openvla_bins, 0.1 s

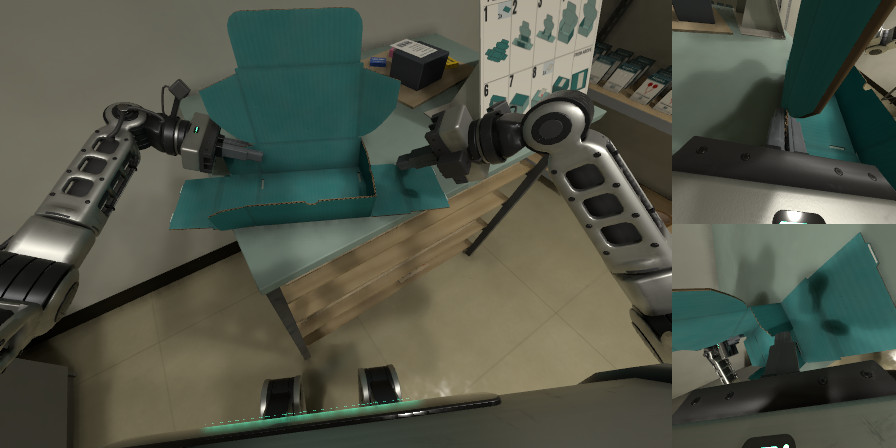R 124 -111 462, -64 4 76, 66 53 53, 0. L -158 -140 515, 93 13 34, 10 81 -58, 2. Base. Head -6 54. Camera 388, 0 -59 -81

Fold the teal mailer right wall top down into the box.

128 128 128 128 128 128 0 128 128 128 128 128 128 0 128 128 128 128 128
